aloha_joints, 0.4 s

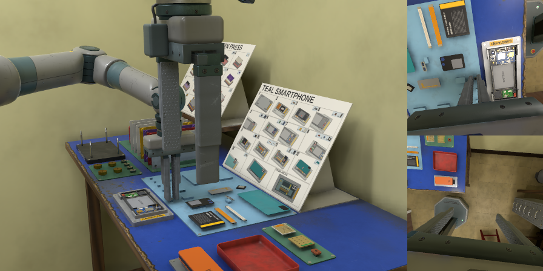R joints -11 123 35 127 -52 86 -131, 389 -349 1118, 0 0 -100, 0 -100 0, 128. L joints 93 49 -104 116 86 -79 -18, 536 248 822, 0 0 -100, -100 -7 0, 11. Torso joints 626. Base. Camera 219 -871 1285, 33 91 -25, 94 -35 -2
[1.620, 0.852, -1.807, 2.028, 1.509, -1.377, -0.319, 0.09, -0.192, 2.155, 0.608, 2.213, -0.900, 1.494, -2.287, 1.00, 0.626, 0.000, 0.000, 0.000]

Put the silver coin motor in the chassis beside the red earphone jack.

[1.620, 0.851, -1.806, 2.028, 1.510, -1.378, -0.317, 0.05, -0.192, 2.155, 0.608, 2.213, -0.900, 1.494, -2.288, 1.00, 0.626, 0.000, 0.000, 0.000]
